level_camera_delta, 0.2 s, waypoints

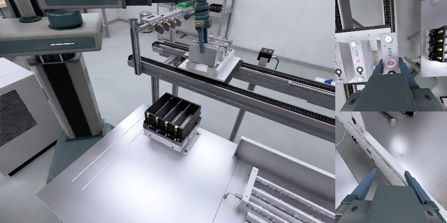R -631 329 193, 15 72 -68, -98 0 -22, 80. L 190 392 922, 19 97 -11, -52 0 -85, 40. Camera 690, 1 67 75, 100 -2 0

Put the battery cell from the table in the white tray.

R500500500499500500500 L518500529500500500490
